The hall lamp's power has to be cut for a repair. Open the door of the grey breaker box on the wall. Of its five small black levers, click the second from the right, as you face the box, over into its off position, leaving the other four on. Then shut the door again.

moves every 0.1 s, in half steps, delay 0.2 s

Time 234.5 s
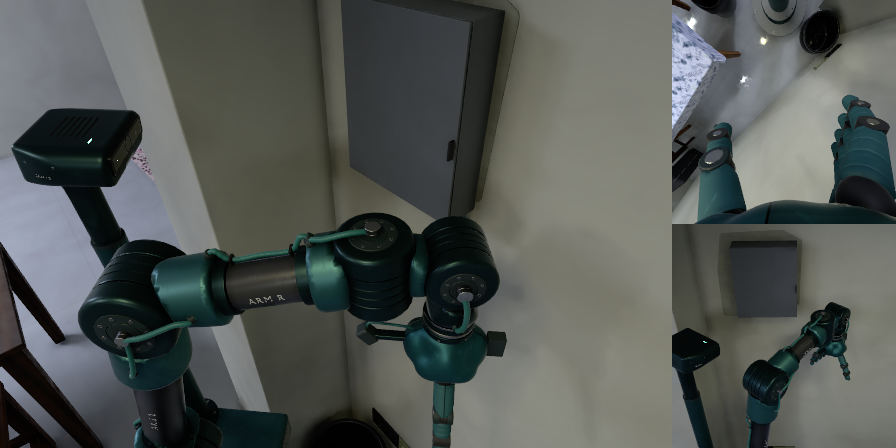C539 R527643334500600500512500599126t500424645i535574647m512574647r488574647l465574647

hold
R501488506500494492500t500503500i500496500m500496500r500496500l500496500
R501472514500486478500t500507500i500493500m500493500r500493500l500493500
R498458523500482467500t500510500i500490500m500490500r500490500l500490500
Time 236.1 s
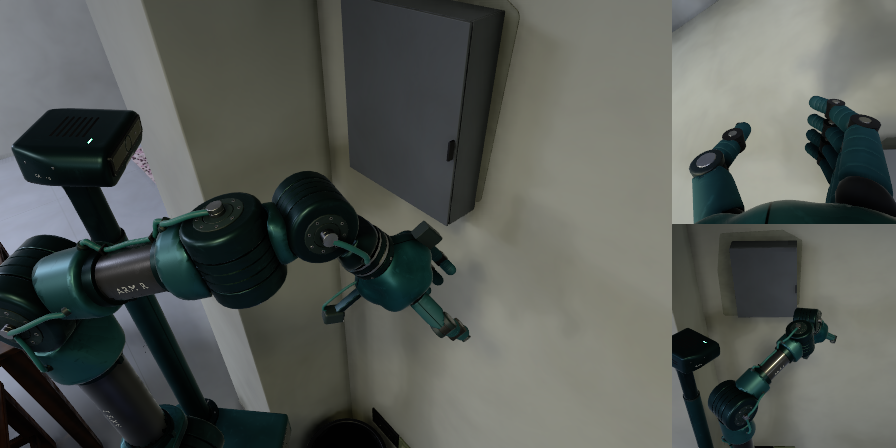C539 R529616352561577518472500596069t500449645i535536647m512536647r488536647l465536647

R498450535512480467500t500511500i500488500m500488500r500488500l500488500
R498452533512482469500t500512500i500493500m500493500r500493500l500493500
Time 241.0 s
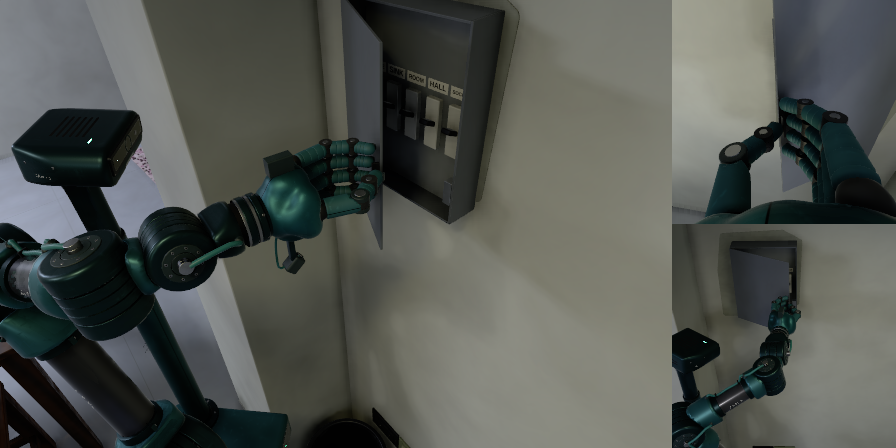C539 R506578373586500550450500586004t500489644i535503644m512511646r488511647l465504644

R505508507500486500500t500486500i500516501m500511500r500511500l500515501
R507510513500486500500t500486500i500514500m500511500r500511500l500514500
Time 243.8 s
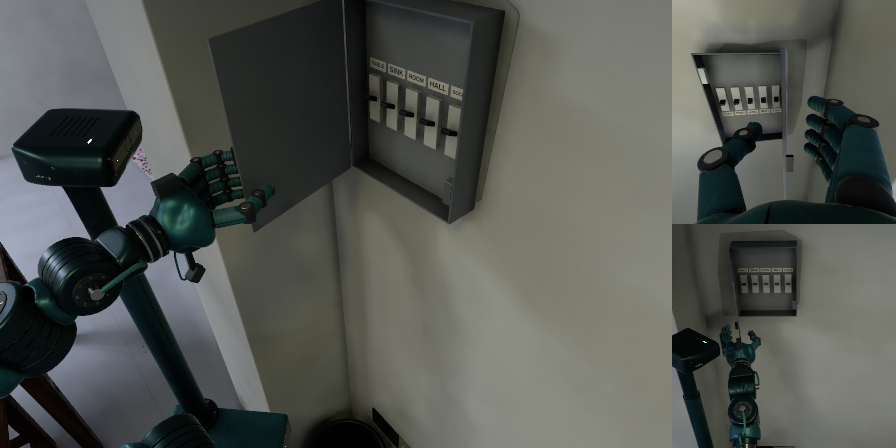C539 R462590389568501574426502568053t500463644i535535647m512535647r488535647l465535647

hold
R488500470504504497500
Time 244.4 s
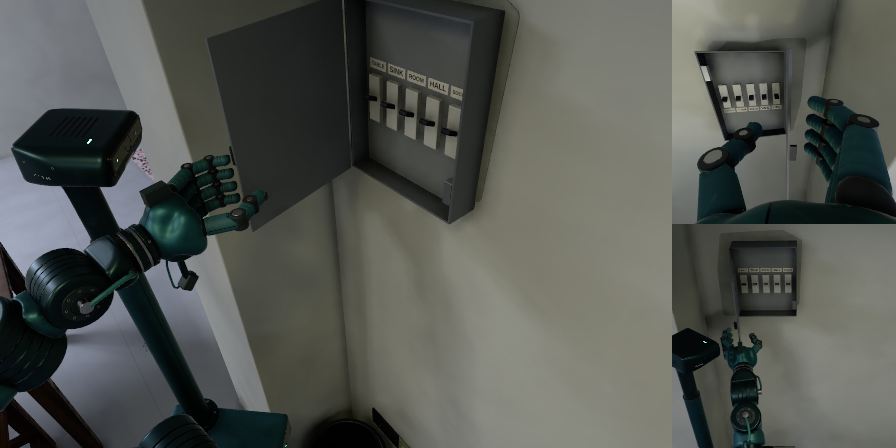C539 R460590385568500573427501568053t500463644i535535647m512535647r488535647l465535647

R586456480507532493500i500493500m500493500r500493500l500493500
R603456507506528491500t500505499i500498500m500498500r500498500l500498500
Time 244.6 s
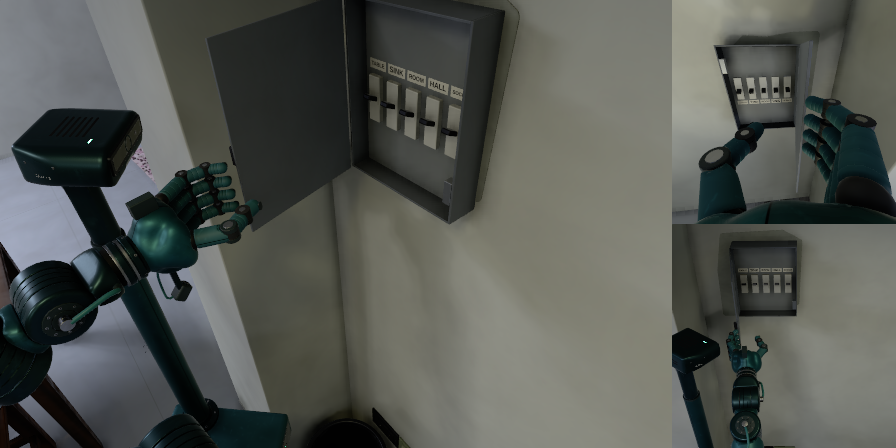C539 R460588377574495567433501575046t500466645i535531647m512531647r488530647l465531647

R604456521508522490500t500501500i500499500m500499500r500499500l500499500
R608462532508516490500t500503500i500496500m500496500r500496500l500496500
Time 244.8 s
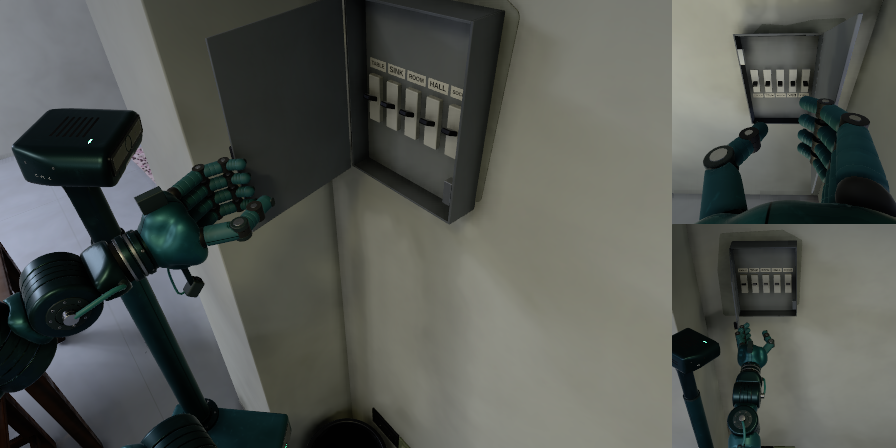C539 R469583374581492558442501581035t500472645i535524647m512525647r488524647l465525647

R607462539508512490500t500503500i500499500m500499500r500498500l500499500
R608464543506508489500t500509498i500497499m500497499r500496499l500497499
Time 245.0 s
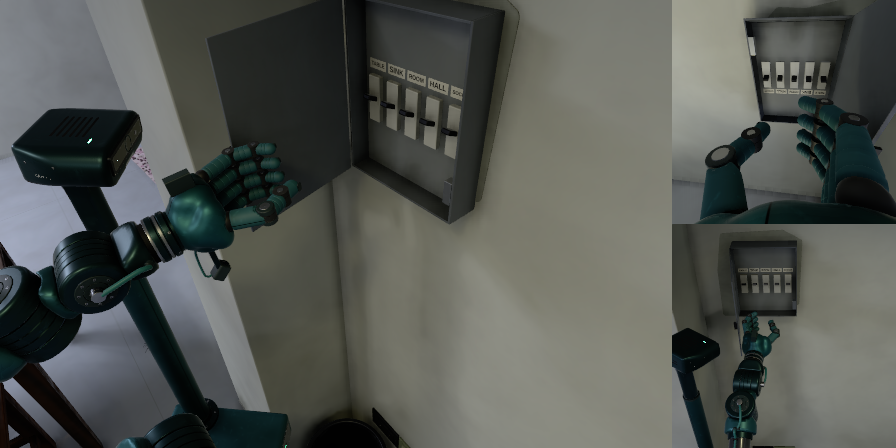C539 R479579376585488551449501586033t500473644i535524647m512524647r488524647l465524647

R606462545506504489500t500502500i500498500m500498500r500498500l500498500
R606464543504502491500t500503500
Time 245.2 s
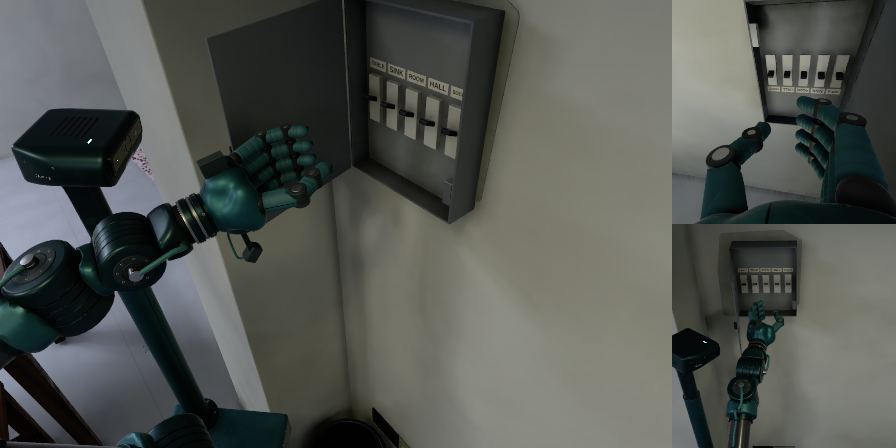C539 R490575379587484547453500588029t500474644i535522647m512522647r488522647l465522647

R605464547505500493500t500507498i500496499m500496499r500496499l500496499
R604466545505498493500t500500501i500500501m500500501r500499500l500499500
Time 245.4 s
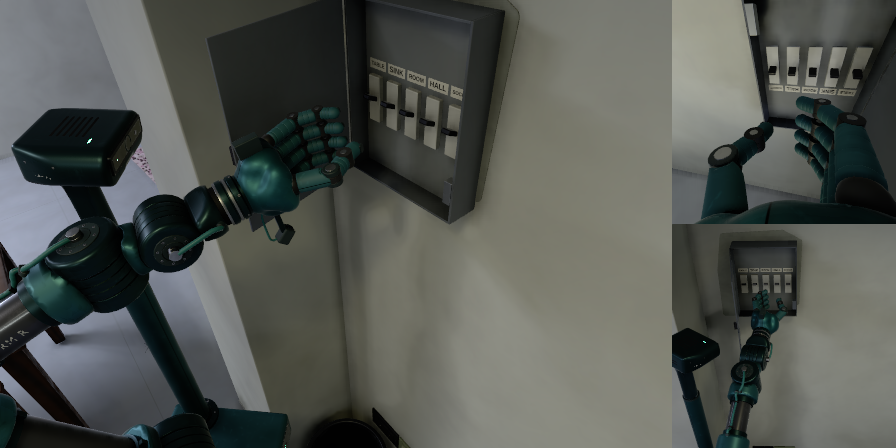C539 R501571384587480545454500589025t500478644i535521646m512521646r488520646l465521646

R600470546503496493500i500500501m500500501r500501500
R576482538501496494500i500501501m500501501
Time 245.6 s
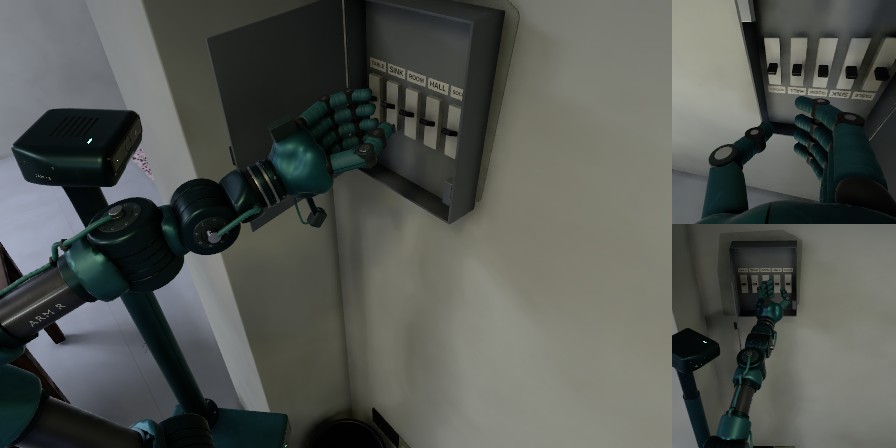C539 R512567388587478544455500589023t500479644i535520646m512520646r488519646l465520646

R544494526
R517500513t500499500
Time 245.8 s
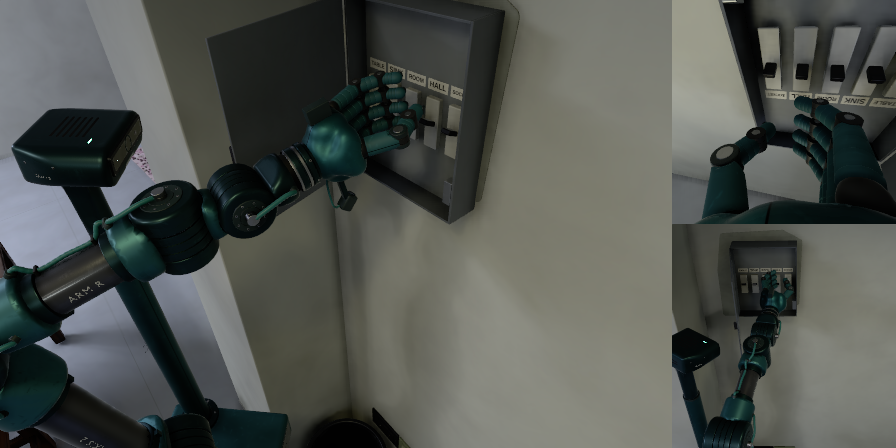C539 R522564393586476545454500589022t500479644i535520647m512520647r488519646l465519646

hold
R500502502
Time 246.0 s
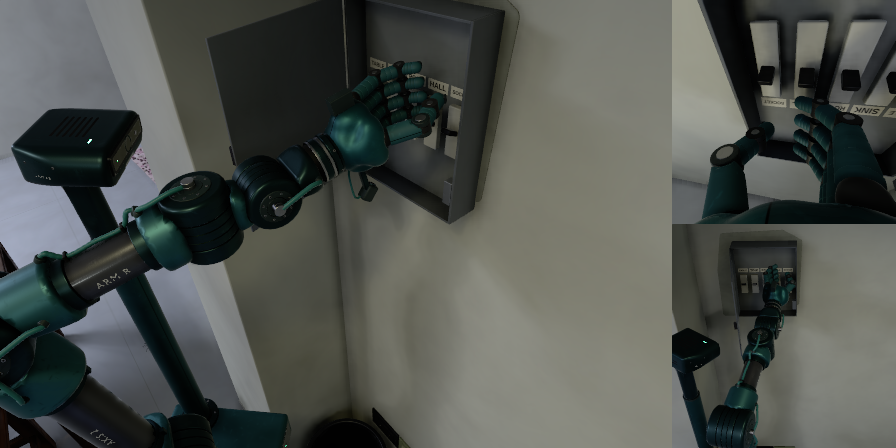C539 R527563396585474546453500588024t500478645i535520647m512520647r488520646l465520646

hold
hold
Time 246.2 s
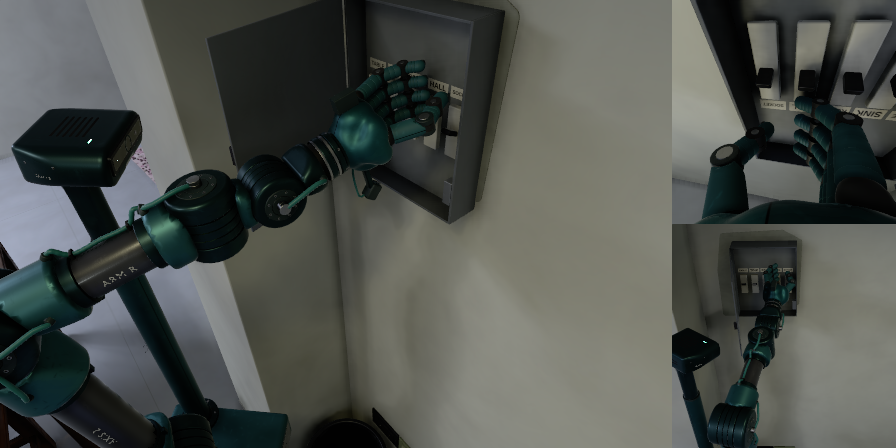C539 R528563397585474546453500588024t500478645i535520647m512520647r488520646l465520646

R500512502
R500524502
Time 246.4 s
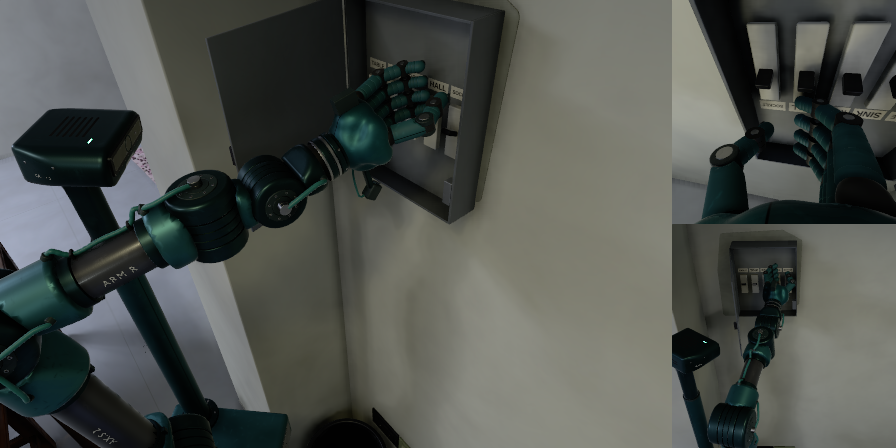C539 R528563397585474546453500588024t500478644i535520647m512520647r488520646l465520646

R500528502
R500526502
